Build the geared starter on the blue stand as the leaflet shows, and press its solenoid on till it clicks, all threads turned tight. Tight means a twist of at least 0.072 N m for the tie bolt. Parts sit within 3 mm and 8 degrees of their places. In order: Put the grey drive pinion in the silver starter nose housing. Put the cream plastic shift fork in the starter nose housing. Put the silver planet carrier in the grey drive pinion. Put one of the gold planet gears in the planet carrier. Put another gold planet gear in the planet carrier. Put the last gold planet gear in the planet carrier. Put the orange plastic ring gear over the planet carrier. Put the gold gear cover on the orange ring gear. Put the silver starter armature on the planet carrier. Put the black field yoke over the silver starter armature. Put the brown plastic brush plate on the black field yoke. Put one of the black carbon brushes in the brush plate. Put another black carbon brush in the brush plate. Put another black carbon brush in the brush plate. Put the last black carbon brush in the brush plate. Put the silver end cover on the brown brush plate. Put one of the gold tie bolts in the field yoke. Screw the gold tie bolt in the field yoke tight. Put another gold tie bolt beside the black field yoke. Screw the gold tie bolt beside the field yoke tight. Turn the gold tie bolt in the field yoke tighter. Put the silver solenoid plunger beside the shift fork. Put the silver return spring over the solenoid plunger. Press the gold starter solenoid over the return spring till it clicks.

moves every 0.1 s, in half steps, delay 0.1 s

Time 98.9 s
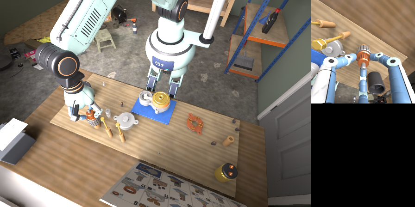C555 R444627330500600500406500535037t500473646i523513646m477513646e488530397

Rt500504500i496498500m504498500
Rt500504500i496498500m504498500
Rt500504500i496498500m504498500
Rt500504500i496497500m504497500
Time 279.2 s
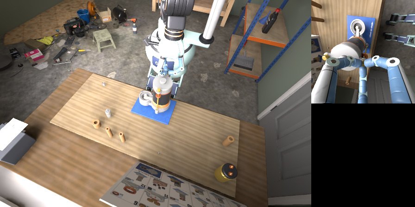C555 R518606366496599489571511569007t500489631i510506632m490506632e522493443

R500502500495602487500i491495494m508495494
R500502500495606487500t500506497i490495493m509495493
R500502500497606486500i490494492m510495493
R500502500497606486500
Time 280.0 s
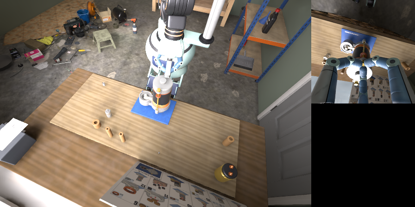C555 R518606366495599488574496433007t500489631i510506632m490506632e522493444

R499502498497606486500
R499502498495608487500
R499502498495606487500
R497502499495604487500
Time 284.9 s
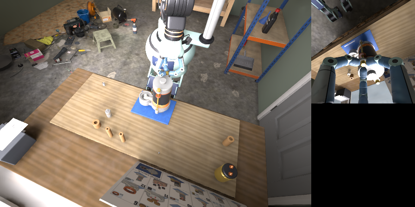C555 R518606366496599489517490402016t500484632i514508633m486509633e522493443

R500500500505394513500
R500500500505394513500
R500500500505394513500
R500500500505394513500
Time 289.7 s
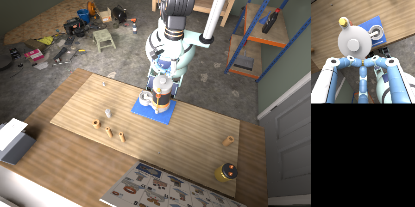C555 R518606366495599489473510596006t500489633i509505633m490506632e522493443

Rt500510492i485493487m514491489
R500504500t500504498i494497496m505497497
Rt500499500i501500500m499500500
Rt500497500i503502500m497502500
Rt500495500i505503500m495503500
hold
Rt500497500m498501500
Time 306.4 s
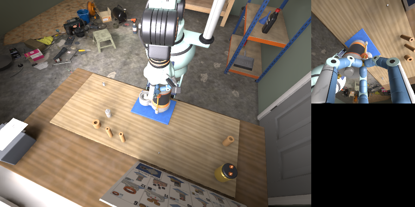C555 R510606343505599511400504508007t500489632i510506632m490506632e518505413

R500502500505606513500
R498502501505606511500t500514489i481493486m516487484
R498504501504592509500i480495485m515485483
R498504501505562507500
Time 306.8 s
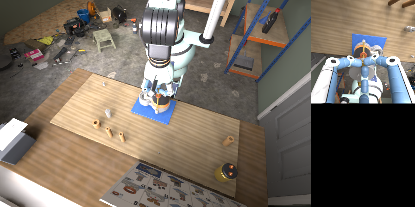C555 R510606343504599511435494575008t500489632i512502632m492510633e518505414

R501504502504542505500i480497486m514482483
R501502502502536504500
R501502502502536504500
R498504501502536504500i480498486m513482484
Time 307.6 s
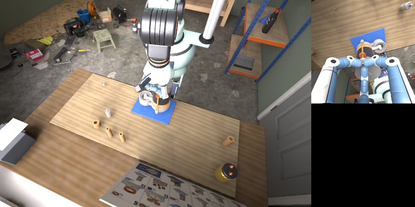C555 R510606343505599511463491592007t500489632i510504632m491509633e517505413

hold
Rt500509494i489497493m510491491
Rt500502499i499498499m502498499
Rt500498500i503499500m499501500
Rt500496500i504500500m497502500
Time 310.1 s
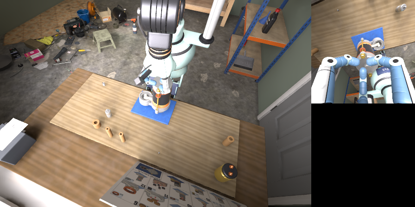C555 R510598343505599511463491592018t500483632i515509633m485509633e518504416

Rt500445512i548528512m452528512
Rt500454503i542525503m458524503
Rt500471497
Ri510506497
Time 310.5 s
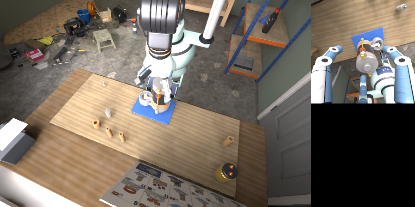C555 R510598343505599511463491592124t500429650i561535650m439535650e518504416

hold
hold
R492488501t500512499i490494499m509495499
R483476501498498501500
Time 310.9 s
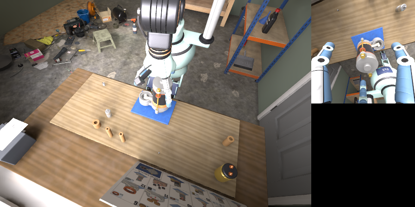C555 R510598343505599511463491592142t500418647i570541647m430541647e518504416

R470484500t500511499i491495499m508495499
R459500500498500501500t500507499i491495499m508495499
R454512499497500499500t500506500i490494500m510494500
R457518500496498500500t500506500i489494500m510494500
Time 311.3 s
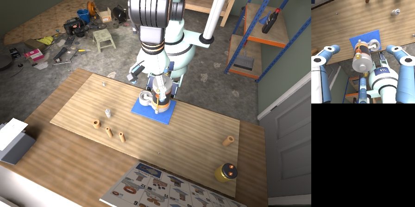C555 R504596343504599510462492592119t500432646i558534646m441534647e516503417

R460522501t500506500i489493500m510494500
R460524501496500502500t500507500i489494500m510494500
R459526500t500508500i489494500m510494500
R459524500498498501500t500508500i489494500m510494500
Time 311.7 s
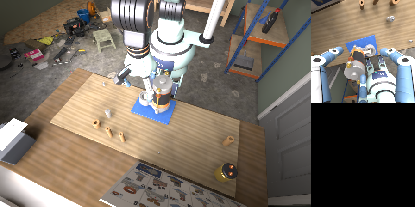C555 R495600343505600508461495592094t500440646i545526646m453527647e513505416

R459524500496498502500t500509500i490494500m510494500
R461524501t500509500i490494500m511494500
R461524501497500499500t500511500i490494500m511494500
R461524499496500500500t500512500i490494500m511494500
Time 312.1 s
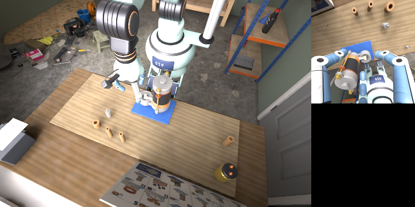C555 R486605343504600506460496592068t500451646i533519647m465520647e510507414

R459526500t500512500i496497500m509495500
R460524501t500512500i496497500m505497500
R460524501496498502500t500512500i497498500m503498500
R461524501t500502500i495497499m505497499
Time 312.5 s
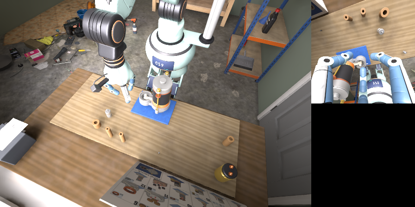C555 R477611343505600504460498592044t500466646i525514647m476514647e506509411

R461524501496500502500t500508497i485492494m514492494
R461524499496500500500t500503499i496498498m504498498
R461526499t500512497i489494495m511494495
R461528501498498501500t500499501i504502502m496502502
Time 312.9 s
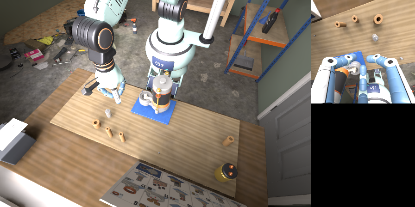C555 R469616343505600501460501591023t500475645i514508643m486508643e502512409

R464530502498498501500t500498502i508504503m492504503
R466530501496500502500
R470534500
R474538500498500501500
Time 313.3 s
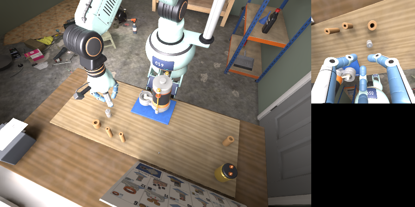C555 R461623343505600499459502591031t500475646i520511646m480511646e497516407

R478542500
R483542501498500501500
R489538500
R494532502
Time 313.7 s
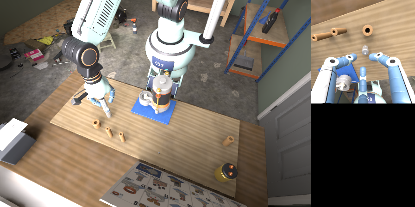C555 R456630343505600499459503591035t500474647i522512646m478512646e493520404

R498518501
hold
hold
hold
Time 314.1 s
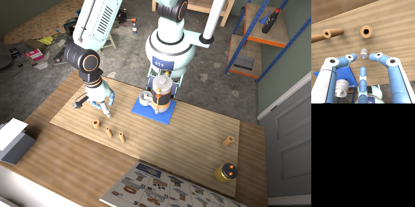C555 R455636343505600498459504591035t500474647i522512646m478512646e492522402

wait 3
R500512500
R501524502
R501532502
R500532500
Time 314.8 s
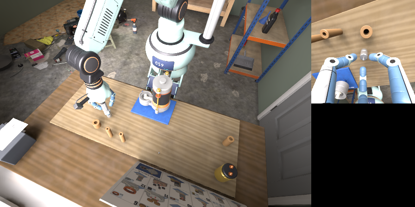C555 R455638343504600498459504591035t500474647i522512646m478512646e491523401

R500528500
R500520500
R500510500
R500504500
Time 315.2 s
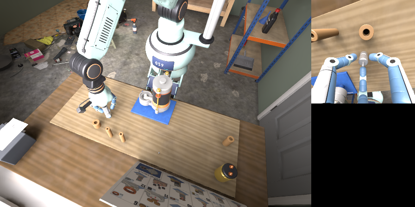C555 R455644343505600498459504591035t500474647i522512646m478512646e490526399

hold
hold
Rt500505500i497498500m504498500
hold
Rt500505500i496498500m504498500
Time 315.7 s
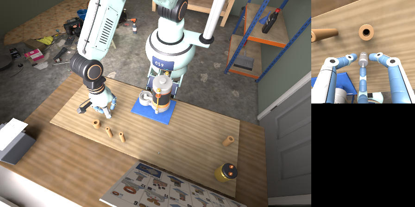C555 R455645343504600498459504591033t500475647i522512646m478512646e490526399

Rt500505500i496498500m504498500
Rt500505500m504498500
Rt500505500i496498500m504498500
Rt500500499i496498500m502499500
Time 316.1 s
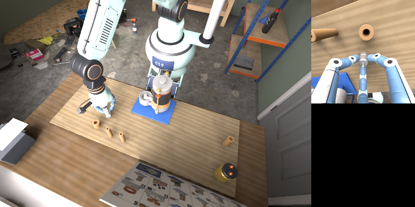C555 R455645343504600498459504591022t500482647i517510646m483510647e490526399

Rt500504498i496498498m504497498
Rt500510495i489494494m512493494
Rt500515493i485491491m517491490
hold
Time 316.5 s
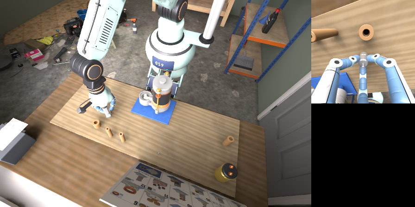C555 R455645343504600498459504591019t500483646i516509646m484509646e490526399

Rm516490491
Ri484491491
Rm516490491
Rm516490490
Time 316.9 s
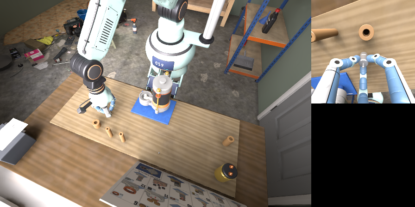C555 R455645343504600498459504591018t500484646i516509646m485509646e490526399

R500496500t500514493i483490490m517489490
R503484501
R510470504
R531458513
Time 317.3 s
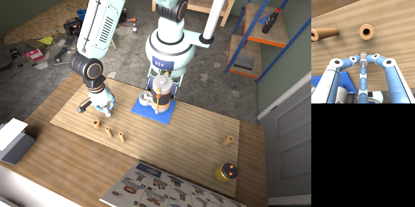C555 R455644343504600498459504591018t500484646i515509646m485509646e490526400

R553454524
R568452528
R576454532
R579454535
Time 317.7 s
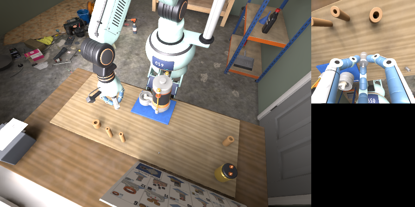C555 R465634348504600498459504591018t500484646i515509646m485509646e497516406

R582456536
R583458535
R581460534
R574468532
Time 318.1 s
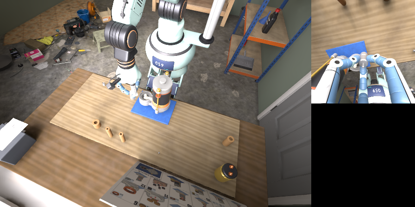C555 R485624356504600497459504591018t500484646i515509646m485509646e508505416

R563478528
R539496516
R518512506
R504512500
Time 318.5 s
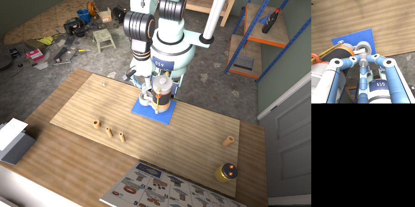C555 R496621361504600498459504591018t500484646i515509646m485509646e514500424

hold
hold
hold
R500500500
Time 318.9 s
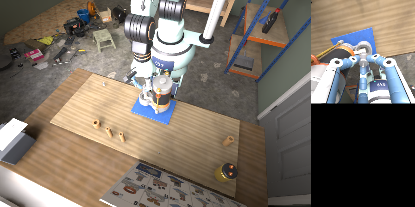C555 R497622361504600498459504591018t500484646i515509646m485509646e514501423

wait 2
R502510499
R502520499
R502516499m517488489
hold
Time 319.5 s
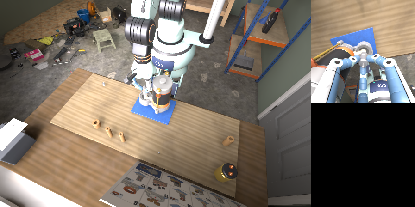C555 R497624361504600498459504591018t500484646i515509646m485509646e514501422

hold
Rt500515493m518490490
R499504498
R499508498
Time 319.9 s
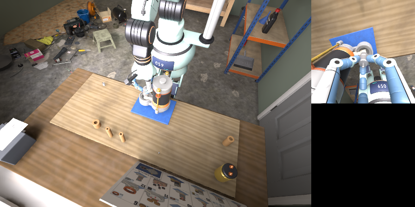C555 R497625361504600498459504591018t500484646i515509646m485509646e513502421

R500510500
R501510502
R500510500
R500510500
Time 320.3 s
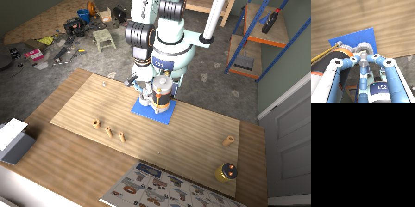C555 R497627361504600498459504591018t500484646i516509646m485509646e513502420

R500510500
R500508500
R500504500
hold
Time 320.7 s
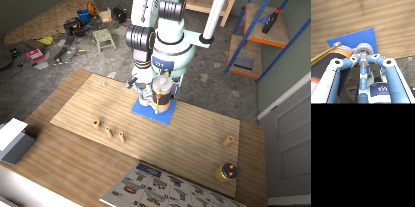C555 R497629361504600498459504591018t500484646i516509646m485509646e513503418

hold
R500500500t500507497i491495496m509494496
Rt500499500i499500500m501500500
Rt500498500i502501500m498501500
Rt500497500i503502500m497502500
hold
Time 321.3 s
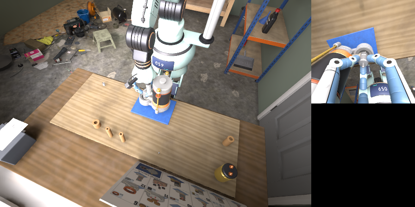C555 R497629361504600498459504591021t500482647i517510646m484510647e512503418

hold
Rt500498500i499500500
Ri499500500
R500494500i500500501
R500484500t500499500i501500500m499500500
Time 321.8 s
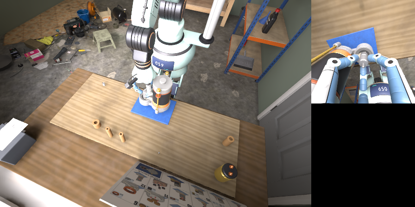C555 R497629361504600498459504591026t500479646i518511646m482511647e512503418

R500478500i501500500
R500478500
R500484500
hold
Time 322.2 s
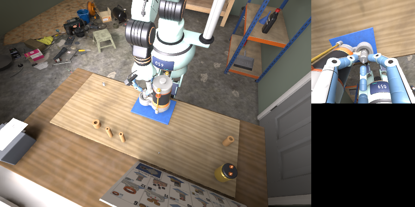C555 R497625361504600498459504591028t500478646i519511646m481511647e513502421

hold
hold
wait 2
R489490505t500502499i498499499m503498499
R477480512t500507497i492495496m509495496
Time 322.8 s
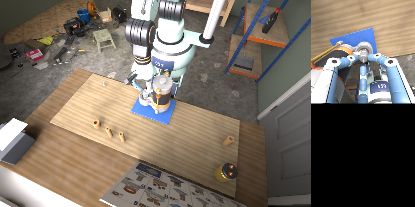C555 R497625361504600498459504591028t500478646i519511646m481511647e514502421

R456488525501500502500t500502499i497498499m503498499
R436504535t500506498i492495497m508495497
R421516539503500501500t500496502i504502502m496502502
R415526541t500502500i497498499m504498499
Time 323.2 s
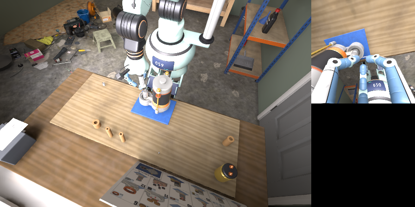C555 R490622365504600498459503591017t500482645i514508644m486508645e512501424

R414532544502500504500t500497502i504503503m495503503
R417534545m497502502
R417536545502500504500
R416536543502500504500
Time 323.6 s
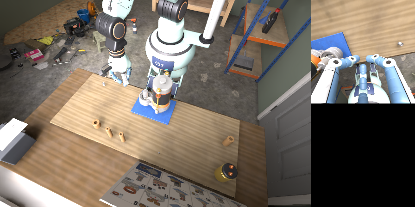C555 R469629375503600499459502591020t500481646i515509646m485509646e504503423

R416536543502500504500
R418536542502500504500
R425532539
R436528535502500504500
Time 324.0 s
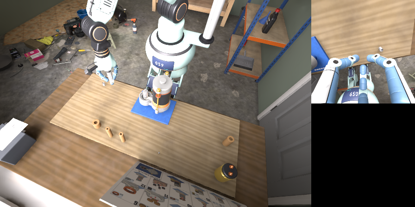C555 R451637384502600500459501591022t500481646i516510647m484510647e493508421

R453520523
R469512515
R486506508
hold
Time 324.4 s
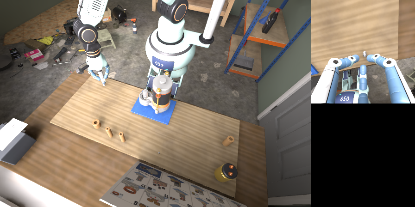C555 R440641390501600500459500591022t500481646i516510647m484510647e486512420

hold
hold
hold
hold
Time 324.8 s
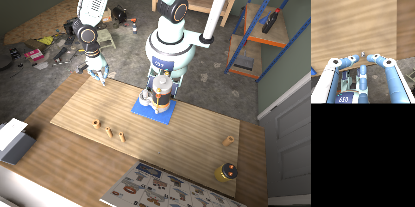C555 R440642390500600500459500591022t500481646i516510647m484510647e486512421

hold
R499500498500516500500
R499504498500534500500
R499516498500536500500
R499528498501528502500
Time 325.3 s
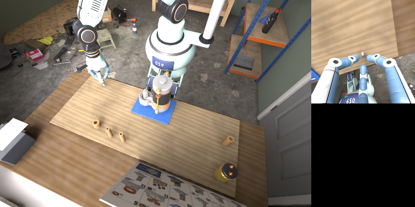C555 R440642390500600500474500596022t500481646i516510647m484510647e485512420

R499534498500516500500
R500532500
R501518502
hold
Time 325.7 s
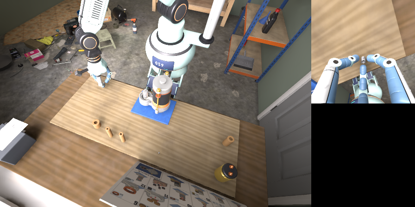C555 R440649390501600500484500599022t500481646i516510647m484510647e482516418

hold
hold
Rt500505500i495497500m505497500
hold
Rt500505500i495497500m505497500
